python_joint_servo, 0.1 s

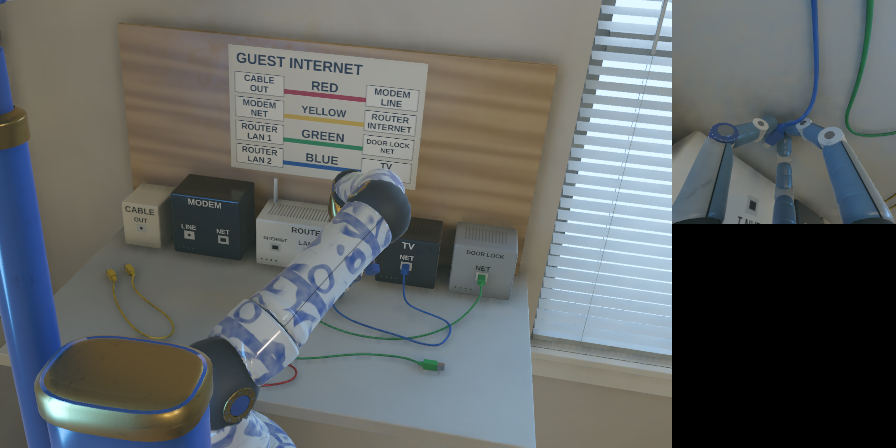R joints 37 64 53 74 -45 62 -100, 638 -55 17, 5 13 -99, -46 88 9, 12, tips 0 -18 146, 7 5 146, -12 7 146. Torso joints 506. Base. Camera -609 -237 848, 87 12 -47, 16 -99 4
arm.servo_j([0.645, 1.122, 0.930, 1.285, -0.783, 1.073, -1.753])
arm.gripper.move(0.012)
arm.move_thumb(0.000, -0.018, 0.146)
arm.move_index(0.007, 0.005, 0.146)
arm.move_middle(-0.012, 0.007, 0.146)
torso.move(0.506)
base.move(0.000, 0.000, 0.000)

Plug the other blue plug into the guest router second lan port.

arm.servo_j([0.648, 1.110, 0.938, 1.283, -0.771, 1.088, -1.756])
arm.gripper.move(0.015)
arm.move_thumb(0.000, 0.010, 0.130)
arm.move_index(-0.021, -0.012, 0.120)
arm.move_middle(0.020, -0.011, 0.121)
